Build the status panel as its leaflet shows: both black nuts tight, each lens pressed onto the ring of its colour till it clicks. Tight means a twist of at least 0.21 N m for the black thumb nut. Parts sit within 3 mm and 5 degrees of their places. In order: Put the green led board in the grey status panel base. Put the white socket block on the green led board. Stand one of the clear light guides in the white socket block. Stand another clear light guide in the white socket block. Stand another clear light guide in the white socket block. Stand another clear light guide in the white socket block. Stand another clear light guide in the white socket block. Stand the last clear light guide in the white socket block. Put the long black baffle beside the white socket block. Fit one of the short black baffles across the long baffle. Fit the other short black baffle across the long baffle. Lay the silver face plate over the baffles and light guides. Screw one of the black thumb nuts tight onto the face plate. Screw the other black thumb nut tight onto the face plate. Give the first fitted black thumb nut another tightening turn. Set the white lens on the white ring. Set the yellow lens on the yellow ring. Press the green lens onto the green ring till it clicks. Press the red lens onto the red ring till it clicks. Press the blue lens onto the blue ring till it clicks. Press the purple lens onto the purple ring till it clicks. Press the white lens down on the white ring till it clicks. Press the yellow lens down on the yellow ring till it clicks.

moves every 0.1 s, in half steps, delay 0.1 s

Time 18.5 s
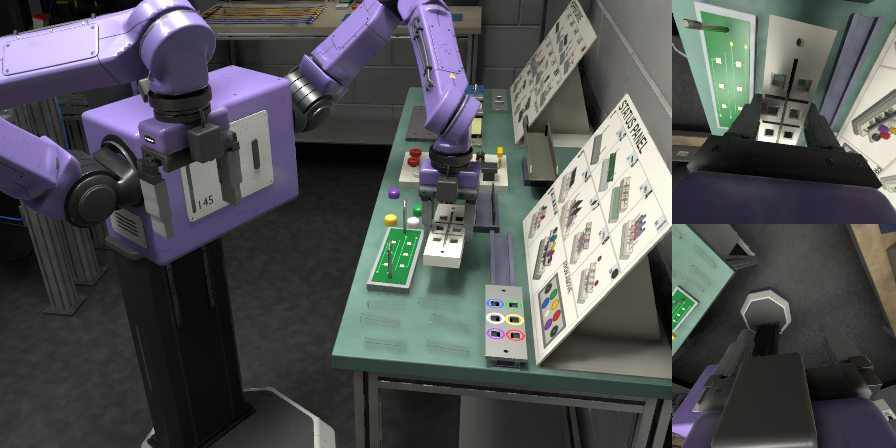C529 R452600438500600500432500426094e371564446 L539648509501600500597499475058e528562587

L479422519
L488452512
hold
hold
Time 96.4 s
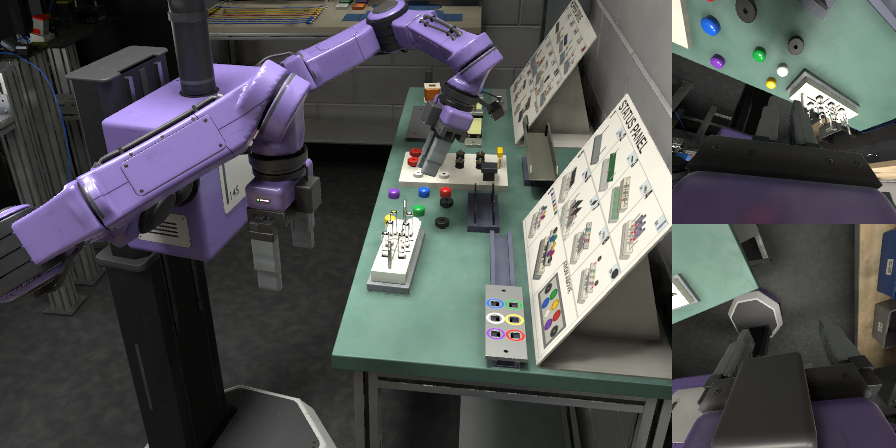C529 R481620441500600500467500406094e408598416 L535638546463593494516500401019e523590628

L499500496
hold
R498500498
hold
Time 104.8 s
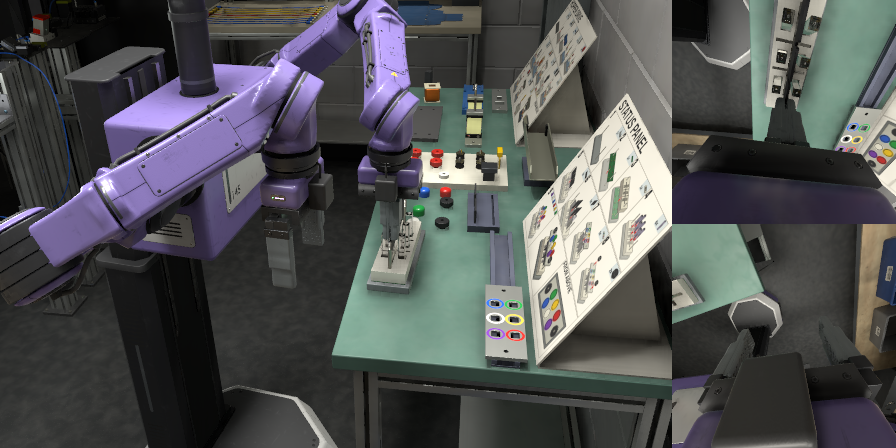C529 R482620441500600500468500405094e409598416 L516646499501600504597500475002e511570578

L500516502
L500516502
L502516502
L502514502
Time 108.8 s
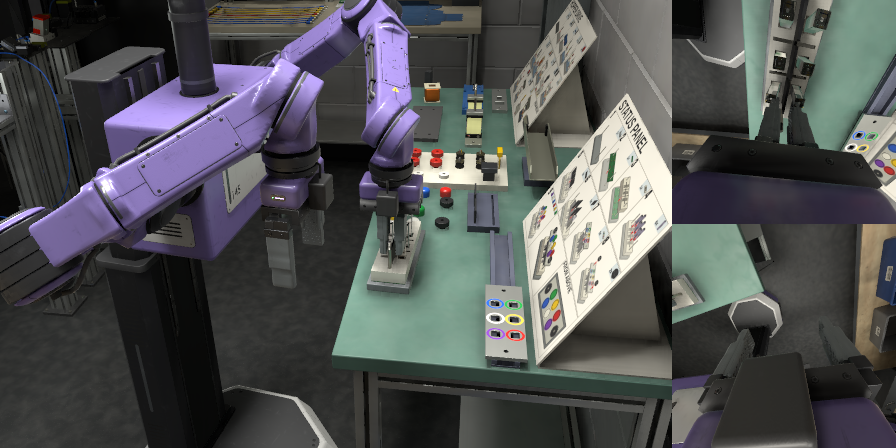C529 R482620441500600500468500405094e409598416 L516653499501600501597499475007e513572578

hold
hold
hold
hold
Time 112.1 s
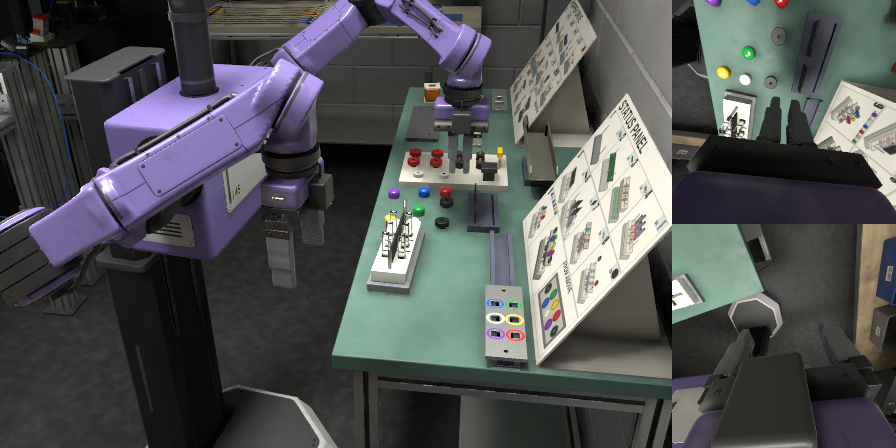C529 R482620441500600500468500405094e409599416 L553640547500600499598500481014e517575623

L557558574e509540544
L542546555
L525528532500498498500
hold
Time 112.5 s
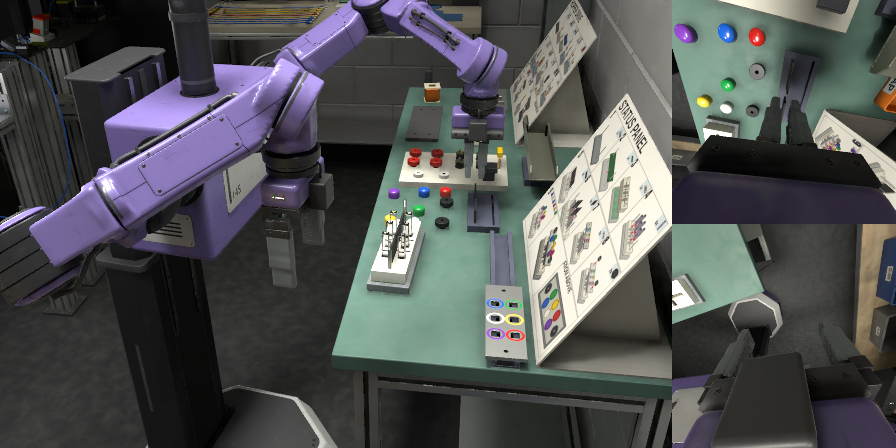C529 R482620441500600500468500405094e409598416 L561648557500600500598500482014e518581628

hold
hold
hold
L500514500
L500528500
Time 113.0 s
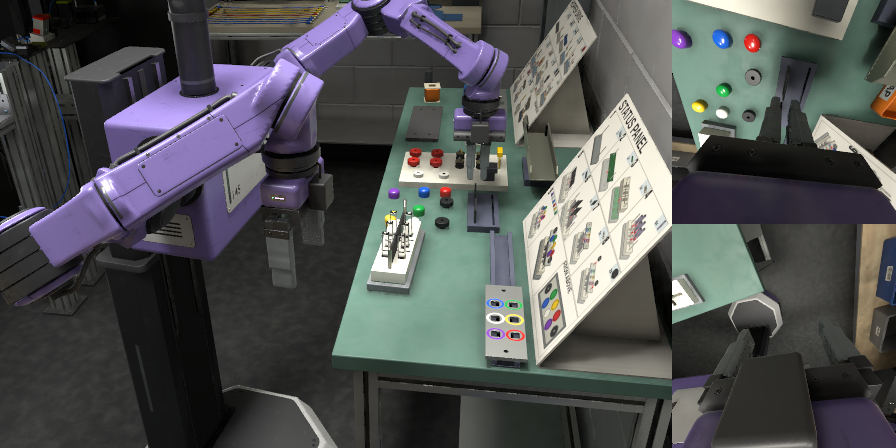C529 R482620441500600500468500405094e409598416 L562649558500600500599500483014e518581629

L500548500
L502556500500498500500
L500550500
L500538500
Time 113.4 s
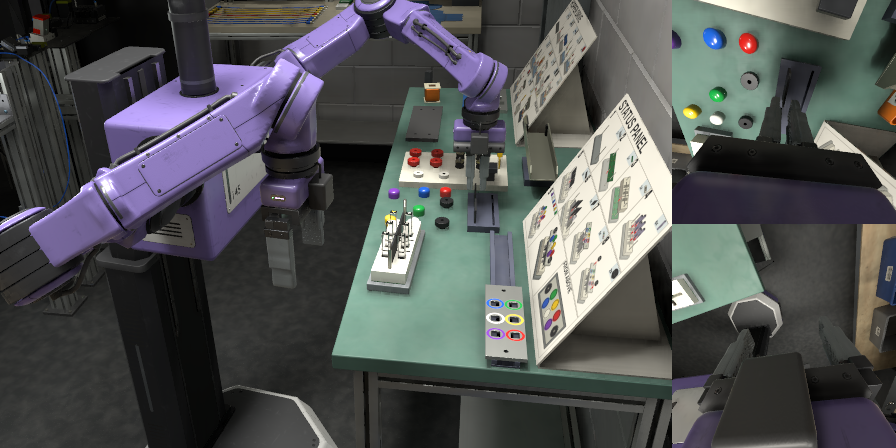C529 R482620441500600500468500405094e409598416 L562657558500600500599500483014e520584628

hold
L500510500
hold
L500502500
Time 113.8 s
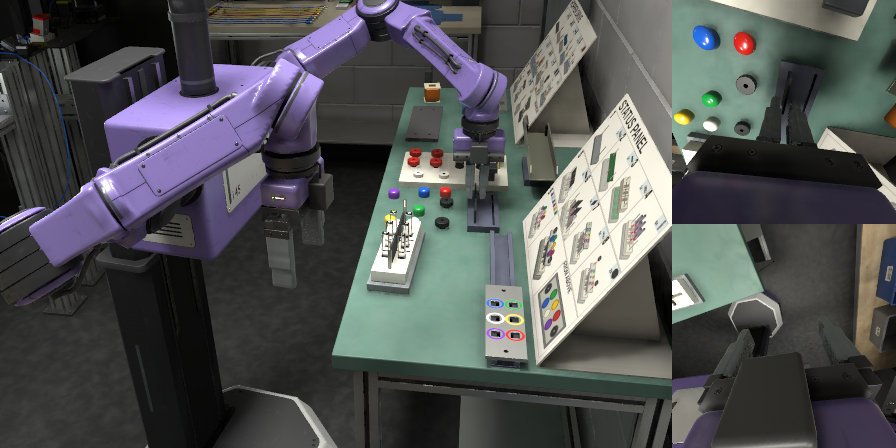C529 R482620441500600500468500405094e409598416 L562659558500600500599500484014e520584628

hold
hold
L500500500500500500486
hold
hold
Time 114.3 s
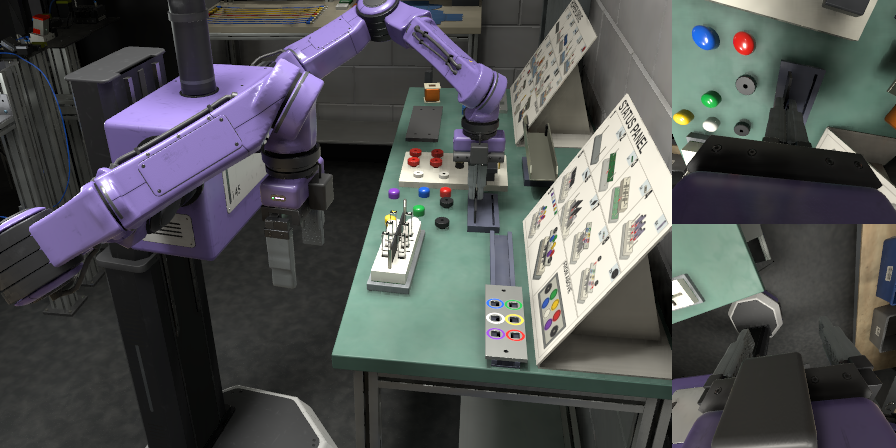C529 R482620441500600500468500405094e409598416 L562659558500600500599500484002e520584628

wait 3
L500492500
L500484500
L500470500
L498456500e493488503
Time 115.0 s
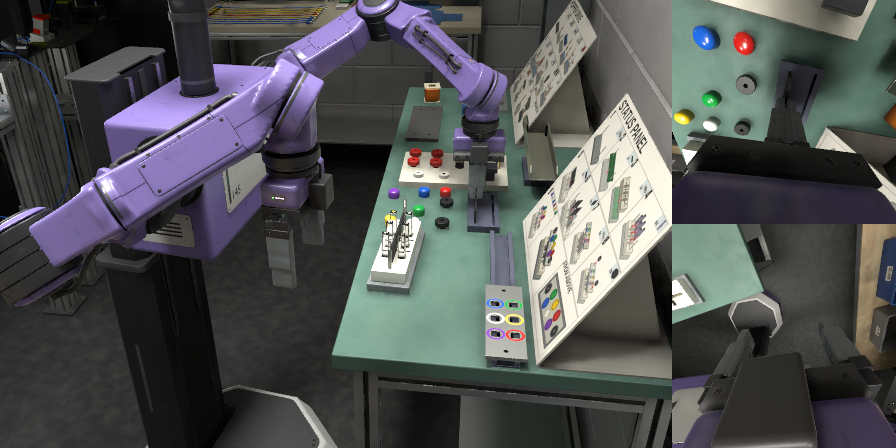C529 R482620441500600500468500405094e409598416 L562658558500600500599500484002e520584628

L493440495500494500500e490480500
L486428486500484500500e485470493
L472412471500468500500e479452478
L459400455500454500500e473438465
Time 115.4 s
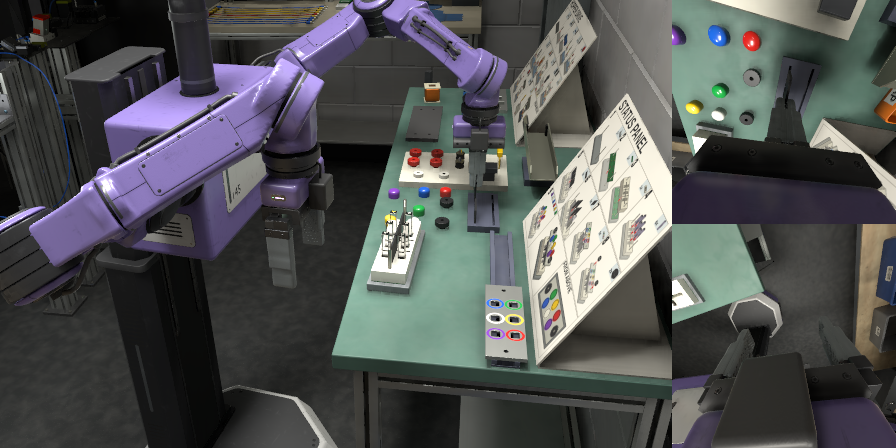C529 R482620441500600500468500405094e409598416 L561649557500600500599500488002e518580628

L445394438500438500500
L435396429500428502500
L428410421500420502500
L422428416500414502500
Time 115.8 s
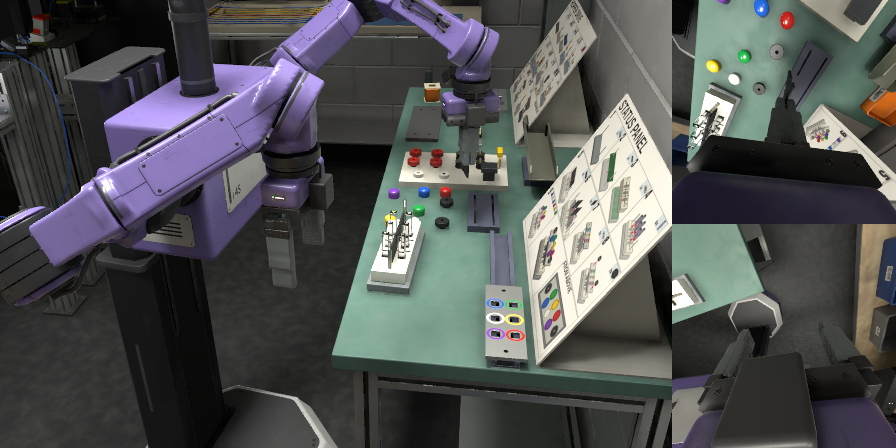C529 R482620441500600500468500405094e409598416 L553633548501600500598499520002e512568620

L421454414500412502500e451436425
L421478414500410500500e452446423
L419502412500410500500e454456420
L421520414500410500500
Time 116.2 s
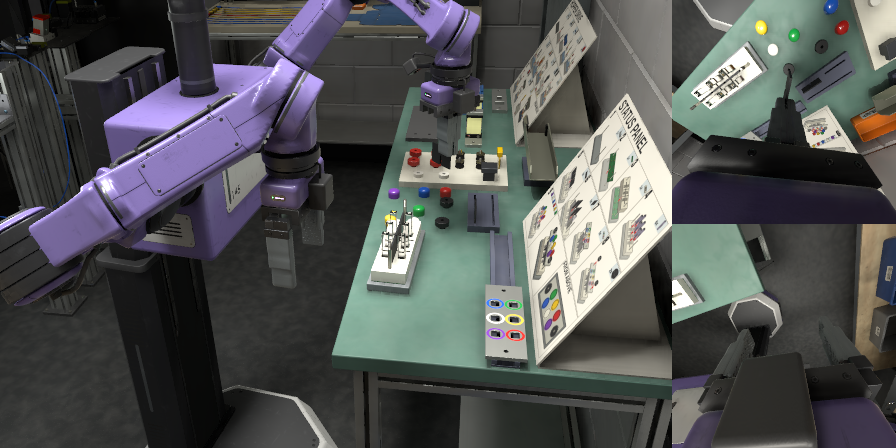C529 R482620441500600500468500405094e409598416 L541626534500600500578500562002e504558608

L423534414500412502500
L428540421498416502500
L440538433498430500500
L455530452498448500500
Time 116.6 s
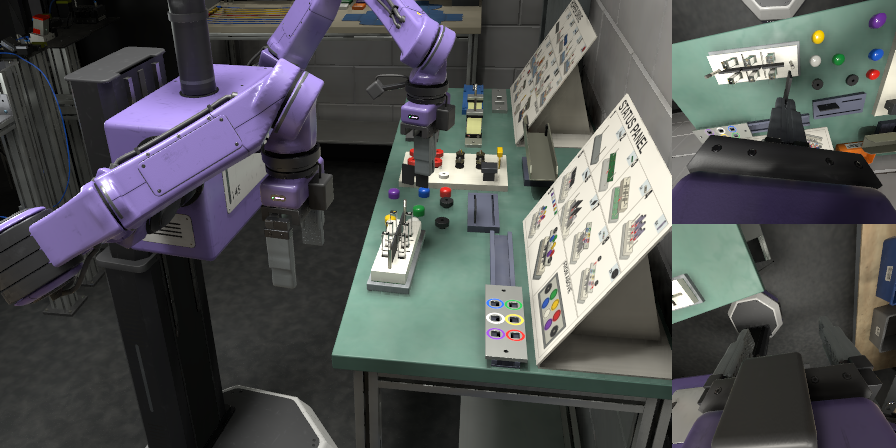C529 R482620441500600500468500405094e409598416 L529631521500600501542499591002e497553594

L472520471498468500500
hold
hold
hold
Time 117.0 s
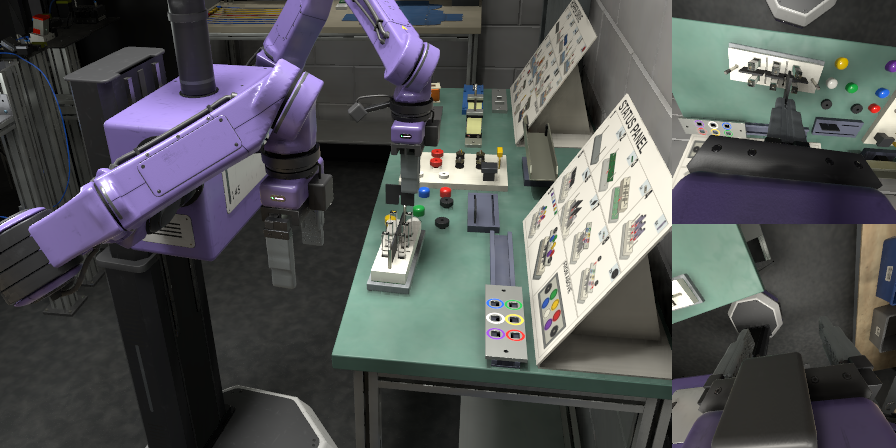C529 R482620441500600500468500405094e409598416 L525634516500600500525500597002e494553590

hold
L500510500501500504500
L502522500503500509500
L504536501504500513500
L504542501504500513500e534524487
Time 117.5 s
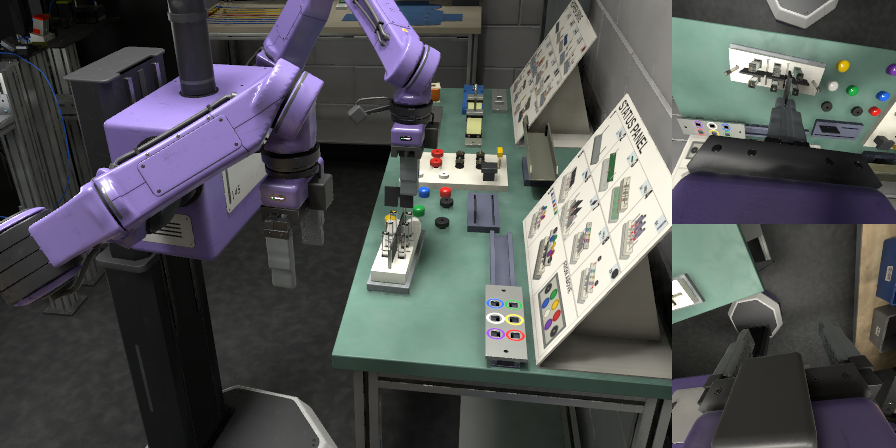C529 R482620441500600500468500405094e409598416 L525636516498600501525500597002e496554589

L502540500
L500532500
hold
hold
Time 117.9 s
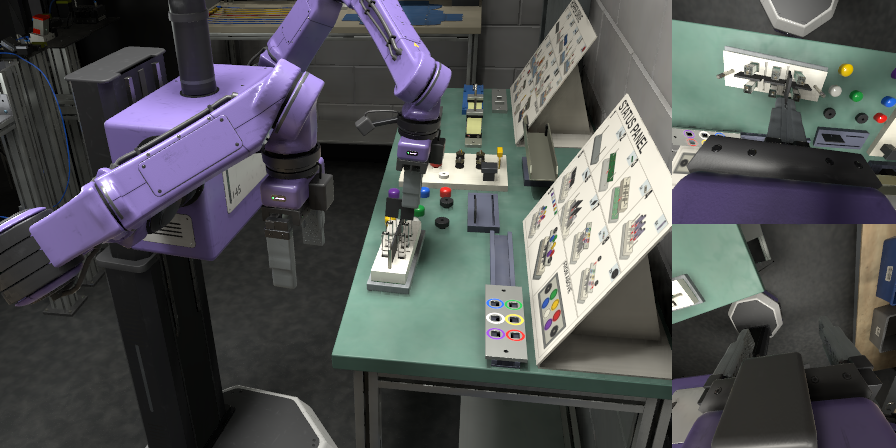C529 R482620441500600500468500405094e409598416 L525642516493600502525500597002e500557588

L500504500
hold
hold
hold
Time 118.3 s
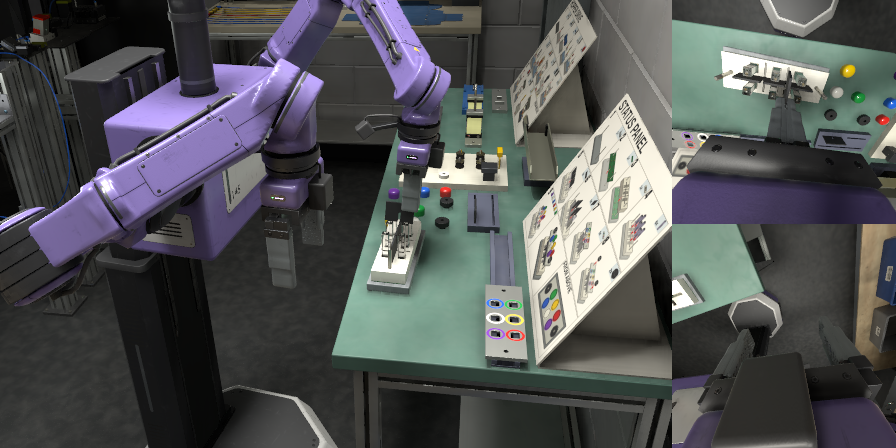C529 R482620441500600500468500405094e409598416 L525642516493600502525500597002e500557588

hold
L500502502
L500504502
L500508502
L500510500
L500514500
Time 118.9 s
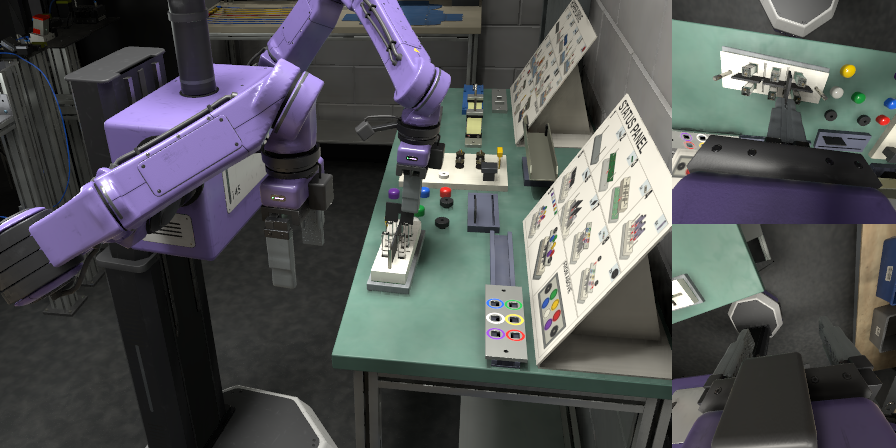C529 R482620441500600500468500405094e409598416 L525643516493600502525500597002e500557587

L500514500
L500514500
L500514500
L500514500
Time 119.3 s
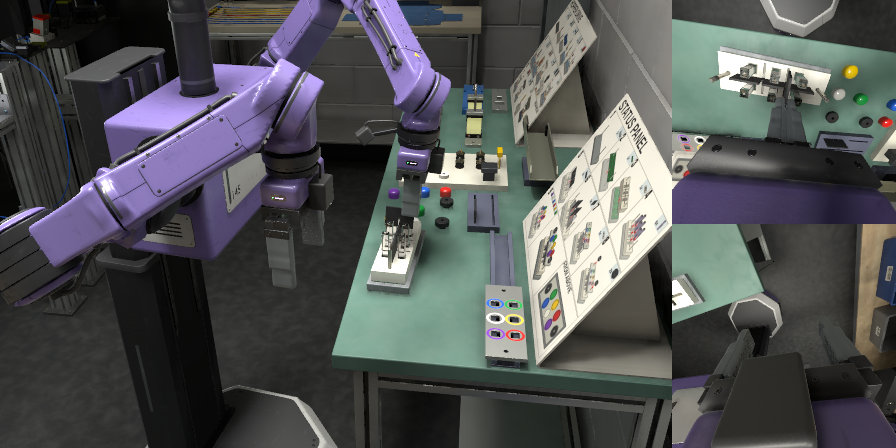C529 R482620441500600500468500405094e409598416 L525645516493600502525500597002e501557587

L500516502
L500516502
L500516502
L500514500
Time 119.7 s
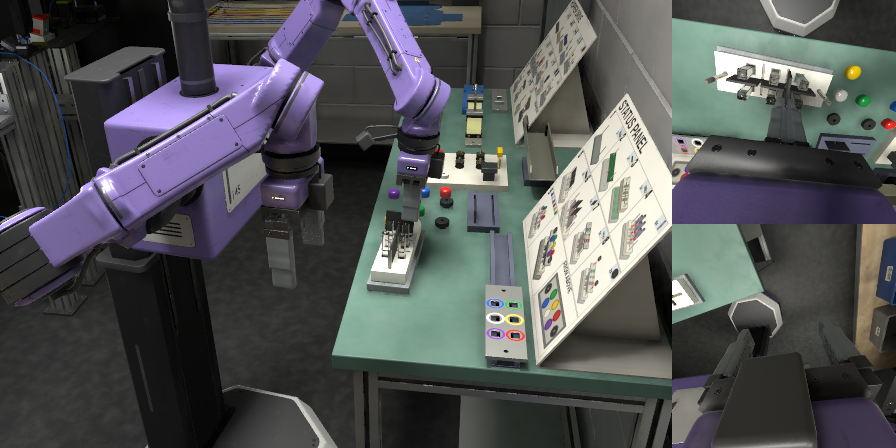C529 R482620441500600500468500405094e409598416 L525648516493600502525500597002e501558586

L498514500
L498512500
hold
L500506500
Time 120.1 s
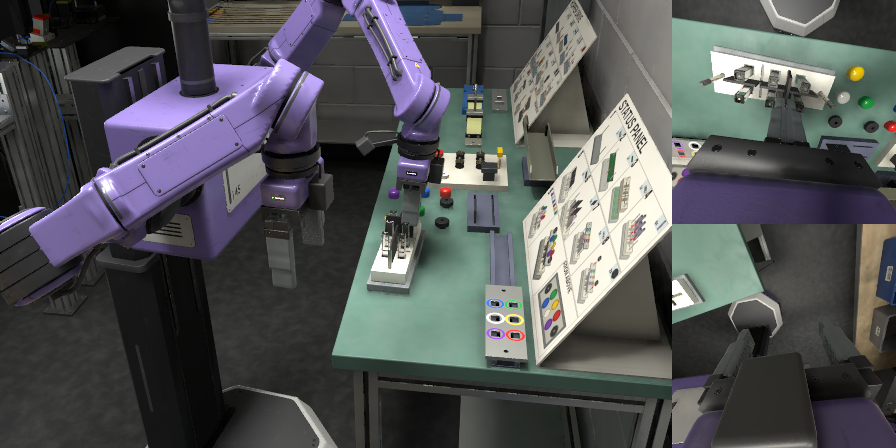C529 R482620441500600500468500405094e409598416 L525650516493600502525500597002e501558586

hold
hold
hold
hold
